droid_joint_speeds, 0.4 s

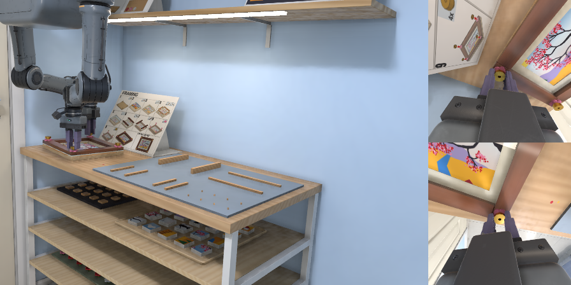R joints 0 1 -69 87 1 -87 42, 182 112 60, 0 0 -100, 42 -91 0, 23. L joints 2 4 20 83 -43 -85 -52, 415 352 61, 0 0 -100, -96 -27 0, 23. Torso joints 620. Base. Camera -679 -1320 402, 76 62 -18, 64 -77 6

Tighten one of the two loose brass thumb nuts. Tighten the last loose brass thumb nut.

[0.00, 0.00, 0.00, 0.00, 0.00, 0.00, 0.00, 0.59, 0.00, 0.00, 0.00, 0.00, 0.00, 0.00, 0.00, 0.65, 0.000, 0.000, 0.000, 0.000]
